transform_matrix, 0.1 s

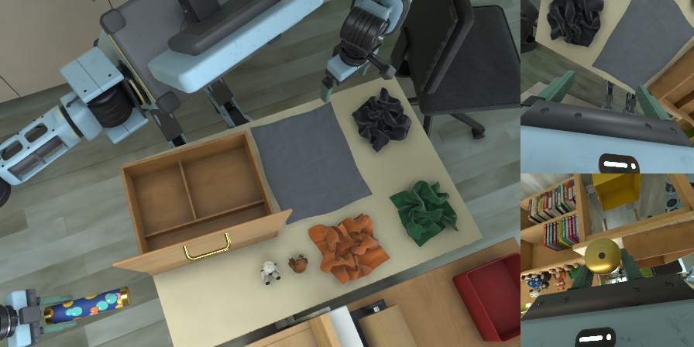R 411 -601 927, 27 64 -72, -92 39 0, 45. L 403 219 1035, 0 0 -100, 0 -100 0, 110. Base. Camera 724 -314 2017, -26 22 -94, 63 78 1
right matrix: -0.283 -0.920 0.272 0.411 -0.660 0.392 0.640 -0.601 -0.696 0.002 -0.718 0.927; gripper: 0.045
left matrix: 1.000 0.002 -0.001 0.403 0.002 -1.000 0.000 0.219 -0.001 0.000 -1.000 1.035; gripper: 0.110
base: 0.000 0.000 0.000

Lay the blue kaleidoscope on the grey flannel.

right matrix: -0.268 -0.928 0.258 0.372 -0.667 0.371 0.646 -0.581 -0.695 0.001 -0.719 0.940; gripper: 0.039
left matrix: 1.000 0.002 0.000 0.402 0.002 -1.000 0.000 0.219 0.000 0.000 -1.000 1.035
